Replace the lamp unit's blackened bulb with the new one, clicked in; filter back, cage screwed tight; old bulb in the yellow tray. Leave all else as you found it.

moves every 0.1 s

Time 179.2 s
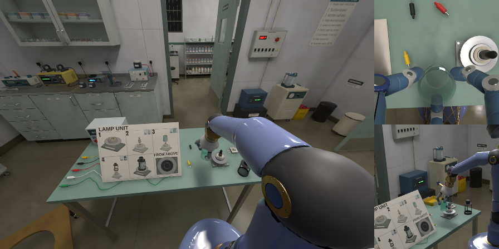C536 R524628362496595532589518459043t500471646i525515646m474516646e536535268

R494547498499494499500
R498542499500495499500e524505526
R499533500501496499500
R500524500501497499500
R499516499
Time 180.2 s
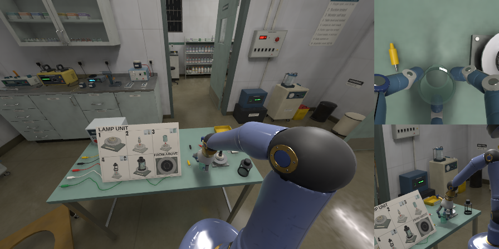C536 R523648361495595531593516466043t500471646i525515646m474516646e547538282

Rt500508498i492494497m509493497
Rt500503499i497498499m503498499
Rt500499500i501500500m499500500
Rt500499500i501501500m499501500
Rt500498500i502501500m499501500
Rt500498500i502501500m498501500
Rt500494500i505502500m495503500
Rt500493500i506503500m495503500
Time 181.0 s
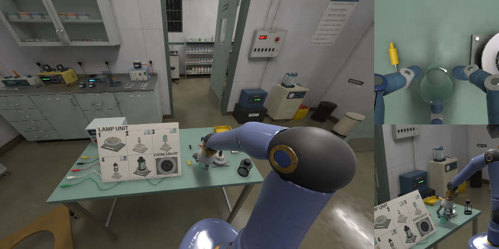C536 R523648361495595531593516466051t500467647i529517646m470517647e546538282

hold
hold
R500498500
R501487500
R501474500500498500500t500503500i498499500m503498500
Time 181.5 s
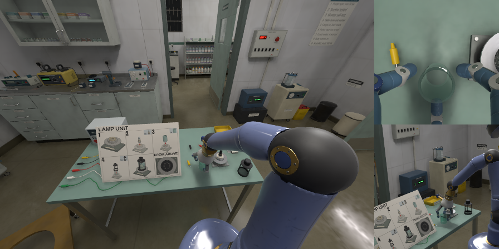C536 R523646361495595531593516466061t500461647i533519646m467519647e546537280

R501464500500493498500t500509500i493496500m508495500
R501462501500487496500t500512500i490494500m511494500
R505467503499483494500t500510500i490494500m509495500
R510474505497482494500t500504499i496497499m505497498
R518483510494484495500t500502500i499499500m502499500
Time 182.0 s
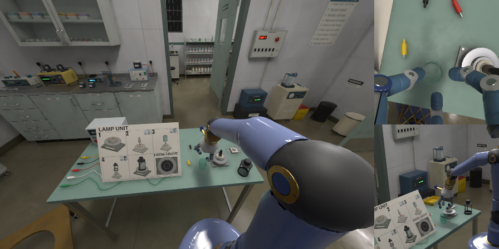C536 R525629362495596529599508489037t500474647i523513646m477513646e540535271

R525492513492485495500t500502500i499499500m502499500
R529497514491485495500t500505498i494497498m506496498e535510528
R529498514490485495500t500501500i500500501m500499500
R530498514490485496500i500500501
R528500514491485496500m497502501
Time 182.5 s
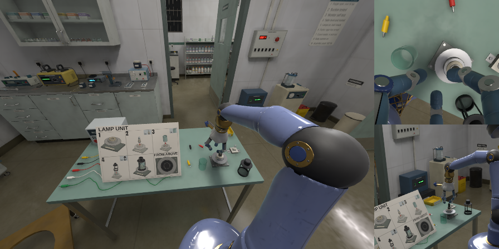C536 R539626369497599511599501517032t500476646i522513646m480511646e556541286

R524504511492487497500
R518508509493489498500
R513508507496491499500
R508506504498494499500
R504504501
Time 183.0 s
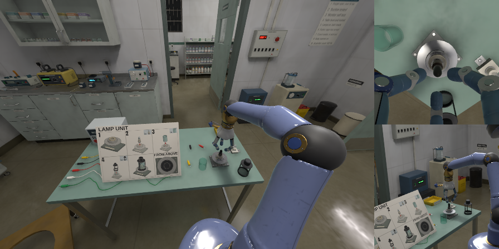C536 R549628373499600500593501536034t500475646i522513647m478513646e564547296

hold
R500500500500500500500
R500499500
hold
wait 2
R500509499505500499500
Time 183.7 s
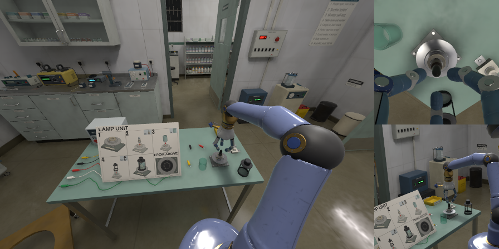C536 R549629373499600500593501536034t500475646i522513647m478513646e564547296

R500519499510500499500
R500524498512500499500e499492485
R500525498513500499500e498493485
R499521498511500499500
R499514498508500499500
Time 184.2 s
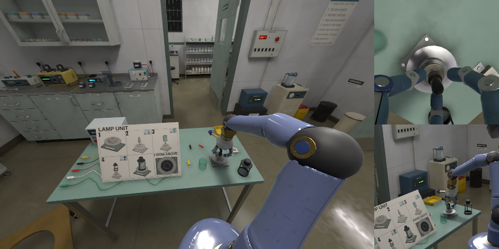C536 R549641373502598519593491535034t500475646i522513647m478513646e563544290

R500507499
R500502500502499500500
R500500500
R500499500500500500500t500503500i497498500m502499500
Rt500505500i495497500m504498500
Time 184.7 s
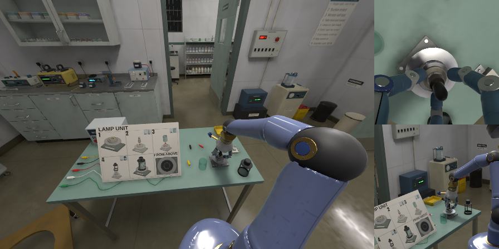C536 R549643373502597524593490535033t500476647i521512647m478512646e562543289

Rt500505500
Rt500505500i495497500m504498500
Rt500505500i495497500m504498500
Rt500505500i495497500m504498500
Rt500501500i495497500m504498500
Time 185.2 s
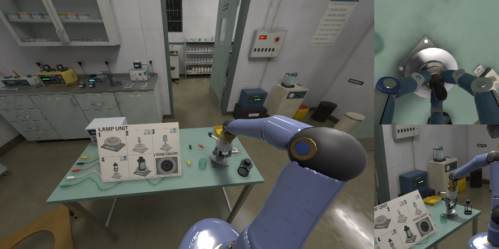C536 R549642373502597523593490535019t500483647i515508648m484510647e562543289

Rt500499500i499500499m501499500
Rt500511495i486492492m512493494
Rt500521488i475485482m523486484
Rt500528483i467481473m531482475
Rt500524486i470483477m528483479
Rt500518490i476486484m522487485
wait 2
R500497499
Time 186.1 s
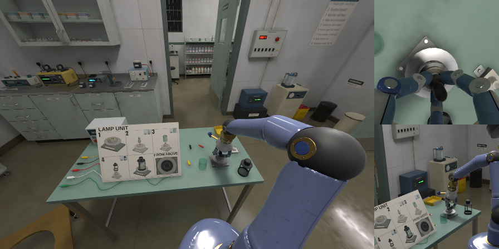C536 R549643373502597523593490535015t500485646i513507647m486509646e562543289

R500494499
R501491499t500520489i475486482m524486483
R501490500t500519490i476486483m523487484
R500483502t500518490i477486484m522487485
R501477506
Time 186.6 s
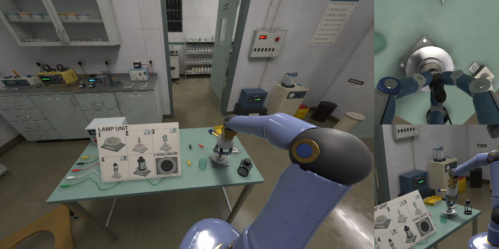C536 R549636374502597524593490535015t500485646i512507646m485508646e561542286

R507482522502501500500
R514492541503502499500t500521488i474485481m526485481e516515526
R516499550504502499500t500520489i476485483m524486483e518522535
R516502552505502499500t500522487i473484479m527484480e514524537
R516502553505502499500t500524485i471482476m530483477e510526537
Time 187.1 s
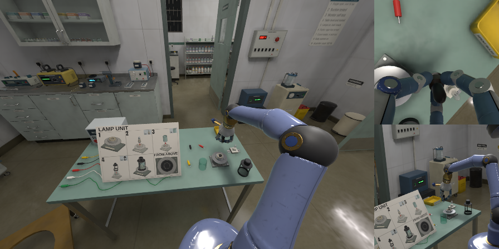C536 R556633397503596529594487532014t500485646i512507646m485508646e567550300

R517502553505502499500t500526484i469482475m531482475e507528536
R517503553505502499500i470482475
R517502552506501498500t500525485
R516502553506501498500
R516503551506502499500
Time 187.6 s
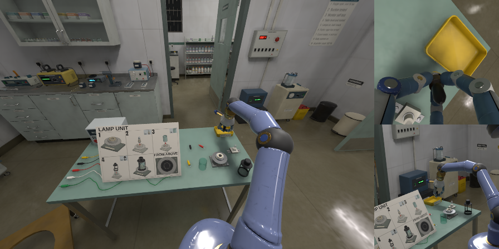C536 R564633425505593536595484528014t500485646i512507646m485508646e567568320

R513512543505502499500
R509520531
R504520519502501499500
R502516511502501499500
R501509504t500523487i473483479m529483478
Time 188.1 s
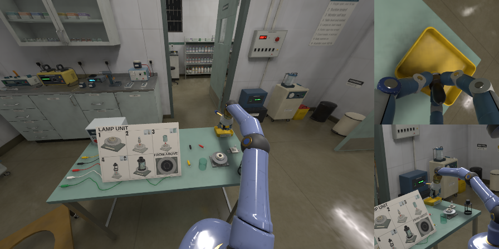C536 R568642438506592539595483526014t500485646i512507646m485508646e563584332

Rt500518491i479486486m523487484
hold
hold
R501509504i478487485
R502519508
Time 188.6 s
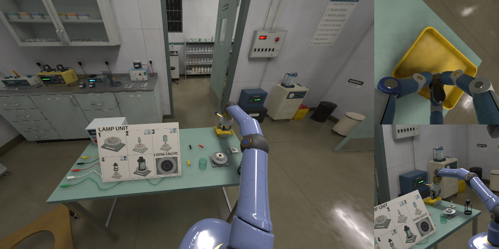C536 R568645439506592539595482526015t500485646i512507646m485508646e563585333

R501521509
R501517507
R501512505
R501508504
R500504502
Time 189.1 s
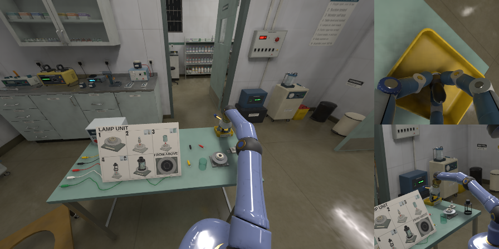C536 R569651442506592540595482526015t500485646i513507646m486508646e561592336

Rt500521488i475485482m526485481
Rt500523486i472483479m529483478
Rt500526484i470482475m531481474
R500500501
Rt500525485
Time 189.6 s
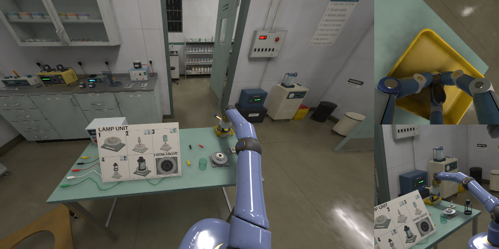C536 R569651442506592539595482526014t500486646i512507646m486508646e561593336

Ri470482476
hold
Rt500522487i474484481m528484479
Rt500509496i488493494m513492493
Rt500499500i500500501m499500500
Rt500499500i501500500
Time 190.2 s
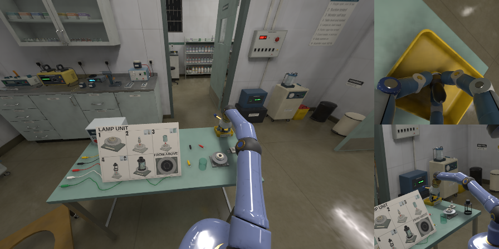C536 R568651442506592540595482526016t500484646i513508647m485509646e561593336

Rt500499500i501501499m498501500
Rt500498500i501501499
Rt500496500i503502499m496502500
Rt500494500i506503500m496502500
Rt500496500i505502500
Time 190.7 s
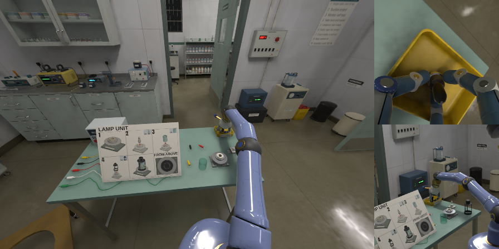C536 R568651442506592539595482526025t500479646i517510646m481511646e561593336

Rm499501500
R500499499t500498500i502501500m499501500
R499492496
R498482492
R498469486
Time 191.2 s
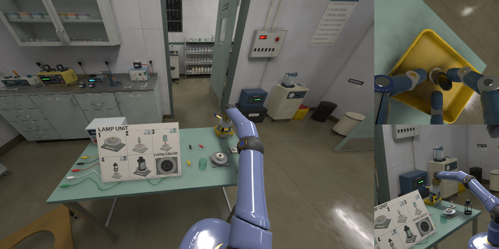C536 R568648440507592540595482526032t500476646i521512646m480512646e562589335

R498460480500502501500
R500465476501507503500
R503478473501513505500
R505490473501516507500
R505496474501516507500
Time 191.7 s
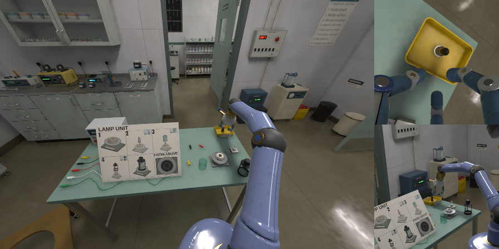C536 R569634428508591541599488509032t500476646i521512646m479512646e566569322

R506499475501517507500
R506499475502517507500e504480479
R506499475502517507500e503481479
R506499476502516506500e500482480
R506500476502516506500
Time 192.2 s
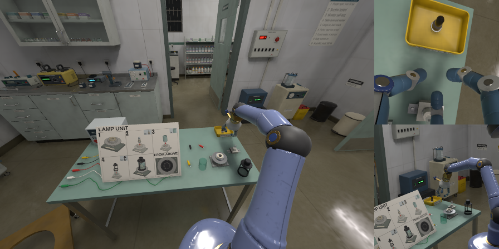C536 R572634414510590542597500477032t500476646i521512646m479512646e567558310

R506500476502517507500
R506499476502517507500
R505500476501516507500
R505501476501516507500
R506503477502516507500
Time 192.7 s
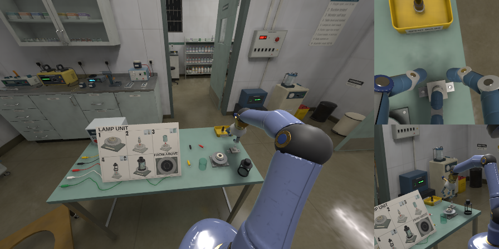C536 R576634401511590542585513449032t500476646i521512646m479512646e564549299

R505506480502514506500
R504507484502512505500
R503506488501509504500
R502504492500507502500
R501502496500504501500
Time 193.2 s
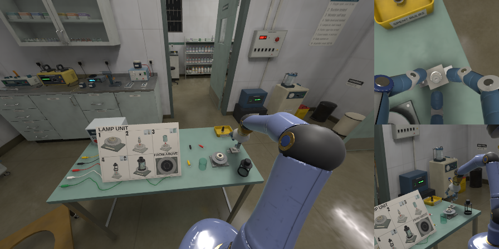C536 R578637393513590543571522433032t500476646i521512646m479512646e561546295

hold
hold
R500500500
hold
R500503500496500501500
R501506501492500503500
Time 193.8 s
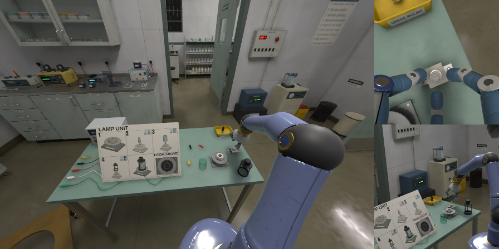C536 R578638393512591540570521432032t500476646i521512646m479512646e562546295

R501509503487500504500
R501511503484500505500e516521526
R500513504482500505500e516526529
R501513503482500505500
R500516503484500505500
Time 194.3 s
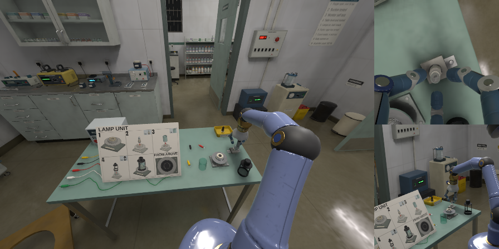C536 R578644394504599513569507428032t500476646i521512646m479512646e569558309

R500518502487500504500t500501500i499500500m500499500
R501519501492500502500t500504500i496498500m503498500
R500517500497500501500
R500510500t500504500m504498500
R500504500t500504500i496498500m504498500
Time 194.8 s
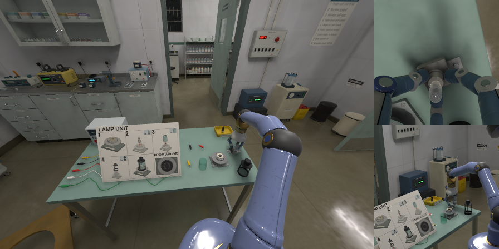C536 R578652394499600500569500427025t500480646i518510646m482510646e571567317

Rt500504500
Rt500502500i496498500m504498500
Rt500499500i496498500m504498500
Ri501500500m504498500
Rt500501500i499499500m500499500
Rt500510496i489493494m510494494
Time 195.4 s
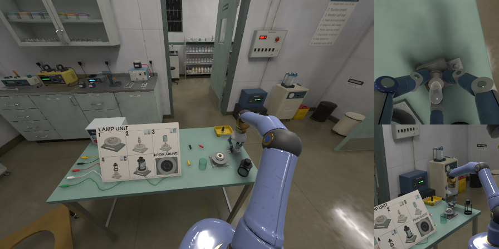C536 R578653394499600500569500427019t500481647i516509647m487508647e571566317

Rt500518492i478488487m520489487
R500493500t500519490i476487484m522487485
R500484500
R500474500m521488486
R499466499
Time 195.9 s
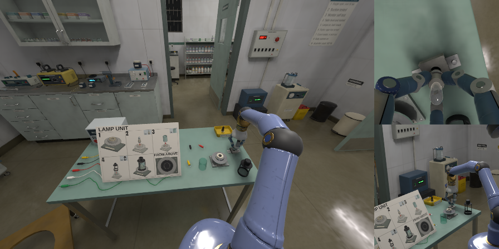C536 R578646394499600500569500427014t500484646i513508646m488507646e570565316

R491463493500499500500i478486485
R480465485500497500500t500520489i475485482m524486483
R468476478499495500500t500519490i476486484m522487485e489476478
R461489472499493500500t500521488i474484481m525486482
R458497470499493500500t500523486i471483477m527484478
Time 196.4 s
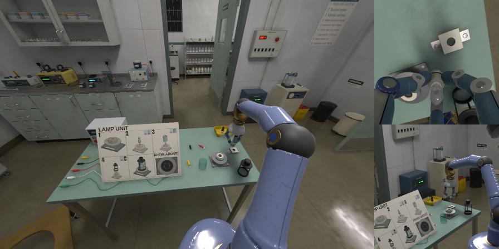C536 R566632385500600500574500432014t500484646i513508646m488507645e564553306

R458498470500493501500t500525485i470482476m528483477
R464503474499494501500
R472509480499494501500
R483514489499495501500
R494514496t500523486i471482477m527484479
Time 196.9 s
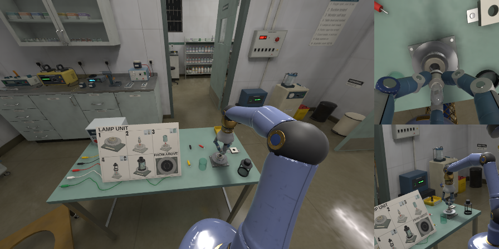C536 R549636373500600500581500441014t500484646i513508646m489507645e557545297

R500510500500499500500t500521488i474484480m524486482
R500504500t500517491i478486485m520488487
hold
hold
hold
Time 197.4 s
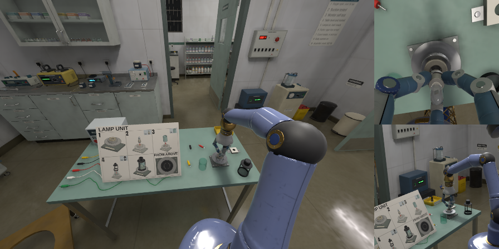C536 R549638372500600500581500442014t500484646i513508646m488507645e557546298

R500502500
R500504501
R500505501
R500505500
R500505500
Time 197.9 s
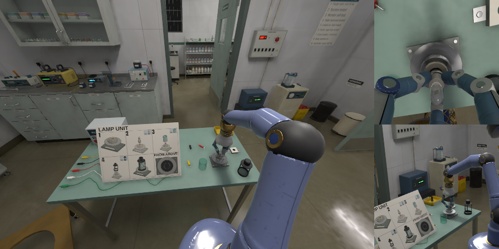C536 R549641373500600500581500442014t500484646i513508646m488507645e557546299

R500506500
R500506500t500519490i476486483m521487485
R500506499t500518491i477487485m520488487
R500505499
R500505499t500519489i476486483m521488485e505503502
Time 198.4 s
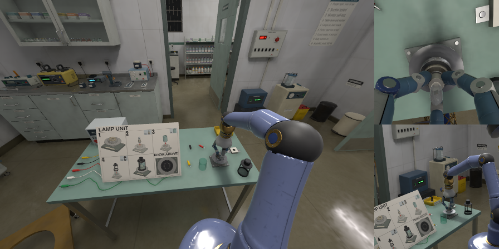C536 R549643373500600500581500442014t500484646i513508646m488507645e557547300

R500507499t500521488i473484481m524486483e505504502
R501509499t500524486i471483478m527485480e503503503
R500511499t500525485i470482476m528484478
R500512499
R500500501
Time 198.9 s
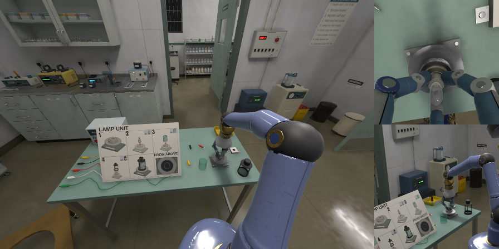C536 R549643373500600501581500442014t500484646i513508646m489507645e558547300

R501500500
hold
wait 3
R500499499
R500498499
hold
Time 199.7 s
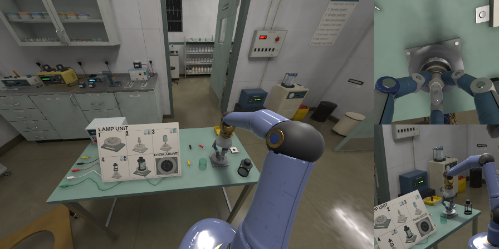C536 R549643373500600500581500442014t500484646i513508646m489507645e558547300

hold
R500499500
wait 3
Rt500515492i481488488m518489488
Rt500503499i496498499m503498499
Rt500499500i501500500m499500500
Rt500499500i501501500m499501500
Rt500499499i501501499m499501499
Rt500498499i502501499m498501499
Rt500495500i505502500m494503500
Rm494503501
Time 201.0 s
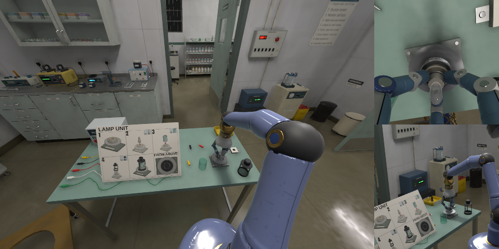C536 R549643373500600500581500442023t500479646i517510646m485509645e558547300

Ri504502501m495503501
hold
R500495499t500496500i505503500m495503500
R500482499t500491500i509505500m491505500
R498467499501499500500t500496500i504502500m496502500
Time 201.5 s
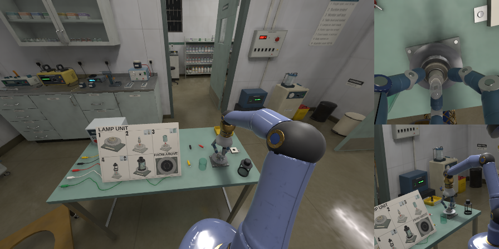C536 R549640373500600500581500442038t500472646i523514646m477513646e557546298

R493457496503498501500t500493500i506503500m493504500
R484459492506496501500t500490500i509505500m491505500
R472474486511494501500t500490500i509505500m491505500
R462491482515492502500
R458499480517491502500
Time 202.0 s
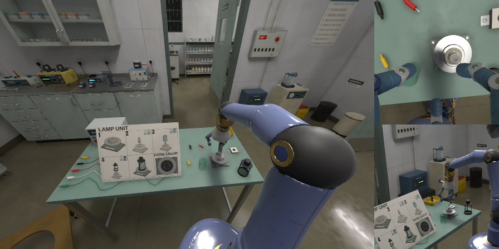C536 R537624368497599516586511450063t500460646i534520647m466520646e547537281

R462506482516491501500
R470517485513491499500
R479524490509493499500
R486522494505494500500
R493515497503496500500
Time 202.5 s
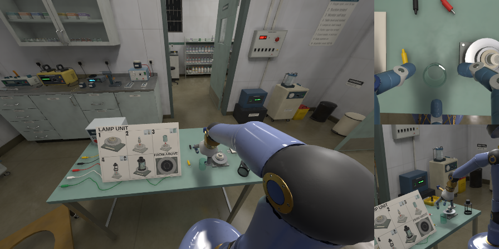C536 R523633361494593536592519466065t500459646i535520647m465520646e537535269

R498508498
R499502499
hold
hold
R501502501496500499500
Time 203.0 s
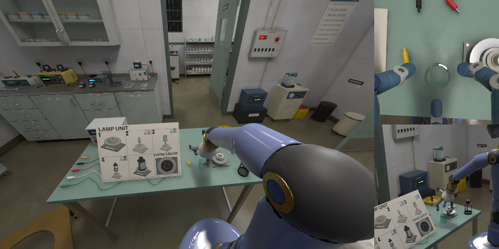C536 R522635361494593537593519468065t500459646i535520647m465520646e537535269

R501505502492500499500
R500508503488500499500
R500509502485500498500
R500509503484500497500e522512538
R500510503484500497500
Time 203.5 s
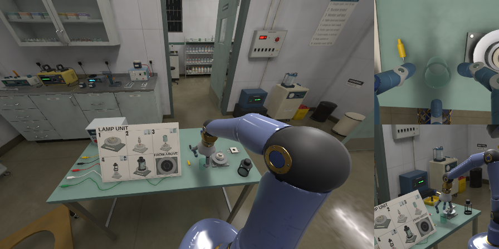C536 R522639361497599515593508465065t500459646i535520647m465520646e546538284

R501513502487500498500
R500516501490500498500t500502500i498499500m502499500
R499515501494500499500t500504500i496498500m504498500
R500513500t500504500
R500507499t500504500i496497500m504498500
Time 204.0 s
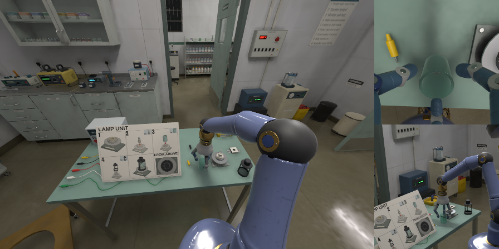C536 R522646361500600499593500464059t500463646i532519647m468519646e550544297

Rt500504500i496497500m504498500
R500500500t500504500i496497500
Rt500504500i496498500m503498500
Rt500504500i495498500m503498500
Rt500504500i495498500m503498500
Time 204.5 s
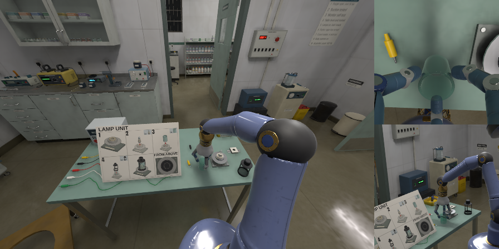C536 R522646361500600499593500464047t500468646i527515647m472516646e550544297

Rt500504500i496498500m503498500
Rt500499500i501500499m503498500
Rt500501500i498498499m500500501
Rt500505499i493495498m504498499
Rt500509497i488493496m509495497
Rt500511496i486492495m512493495
hold
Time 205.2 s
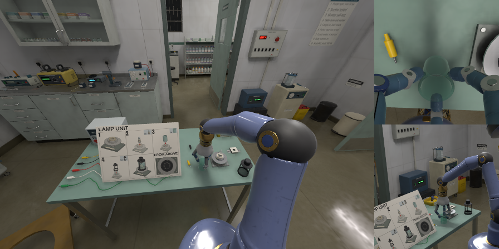C536 R522647361500600499593500464041t500471646i524515647m475514646e550544297

hold
R500487500i488491495
R500473500
R500460500
R502453501
